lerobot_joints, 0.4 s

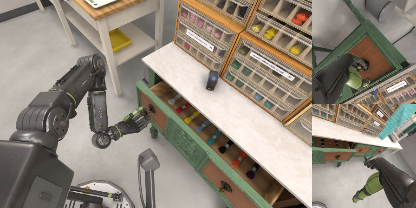R joints 127 19 -91 105 -90 89 -94, 427 11 448, 0 0 -100, 100 0 0, 96, tips 15 -12 123, 21 106 124, 4 106 125, -13 107 122, -28 104 102. L joints 11 77 -83 134 -42 -110 -51, 272 459 170, 65 62 43, -31 -30 90, 32, tips 15 -25 124, 23 -70 125, 1 -73 126, -12 -69 122, -28 -71 109. Torso joints 334. Camera 354 13 892, -3 56 -83, 100 8 2
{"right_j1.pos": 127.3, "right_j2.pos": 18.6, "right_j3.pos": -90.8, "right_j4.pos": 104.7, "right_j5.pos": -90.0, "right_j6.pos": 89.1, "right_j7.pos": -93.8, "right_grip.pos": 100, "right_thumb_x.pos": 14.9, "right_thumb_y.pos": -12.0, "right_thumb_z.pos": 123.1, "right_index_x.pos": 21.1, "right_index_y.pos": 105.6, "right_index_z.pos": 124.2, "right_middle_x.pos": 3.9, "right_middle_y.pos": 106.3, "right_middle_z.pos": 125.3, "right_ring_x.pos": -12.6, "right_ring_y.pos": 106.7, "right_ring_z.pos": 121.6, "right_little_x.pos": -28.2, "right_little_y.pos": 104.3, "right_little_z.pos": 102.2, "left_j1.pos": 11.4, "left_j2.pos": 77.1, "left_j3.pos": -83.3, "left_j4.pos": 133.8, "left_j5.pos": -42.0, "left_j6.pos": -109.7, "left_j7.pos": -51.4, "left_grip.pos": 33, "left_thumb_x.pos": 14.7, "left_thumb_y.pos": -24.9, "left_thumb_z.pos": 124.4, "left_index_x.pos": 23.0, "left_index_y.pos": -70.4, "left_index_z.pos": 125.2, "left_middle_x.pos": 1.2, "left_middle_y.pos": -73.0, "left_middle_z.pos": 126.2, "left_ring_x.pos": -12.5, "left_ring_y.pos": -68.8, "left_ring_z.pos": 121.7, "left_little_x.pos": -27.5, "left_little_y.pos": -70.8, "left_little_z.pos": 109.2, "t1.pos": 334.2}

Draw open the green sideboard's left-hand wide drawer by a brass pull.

{"right_j1.pos": 127.2, "right_j2.pos": 18.9, "right_j3.pos": -90.8, "right_j4.pos": 105.0, "right_j5.pos": -90.1, "right_j6.pos": 89.1, "right_j7.pos": -93.7, "right_grip.pos": 100, "right_thumb_x.pos": 14.9, "right_thumb_y.pos": -12.0, "right_thumb_z.pos": 123.1, "right_index_x.pos": 21.1, "right_index_y.pos": 105.6, "right_index_z.pos": 124.3, "right_middle_x.pos": 3.9, "right_middle_y.pos": 106.3, "right_middle_z.pos": 125.3, "right_ring_x.pos": -12.6, "right_ring_y.pos": 106.7, "right_ring_z.pos": 121.6, "right_little_x.pos": -28.2, "right_little_y.pos": 104.3, "right_little_z.pos": 102.2, "left_j1.pos": -7.0, "left_j2.pos": 70.0, "left_j3.pos": -71.6, "left_j4.pos": 138.4, "left_j5.pos": -53.1, "left_j6.pos": -115.3, "left_j7.pos": -59.1, "left_grip.pos": 17, "left_thumb_x.pos": 14.3, "left_thumb_y.pos": -25.3, "left_thumb_z.pos": 124.2, "left_index_x.pos": 17.9, "left_index_y.pos": -53.5, "left_index_z.pos": 122.1, "left_middle_x.pos": 5.4, "left_middle_y.pos": -54.0, "left_middle_z.pos": 119.6, "left_ring_x.pos": -12.5, "left_ring_y.pos": -68.7, "left_ring_z.pos": 121.7, "left_little_x.pos": -27.6, "left_little_y.pos": -70.7, "left_little_z.pos": 109.1, "t1.pos": 334.5}
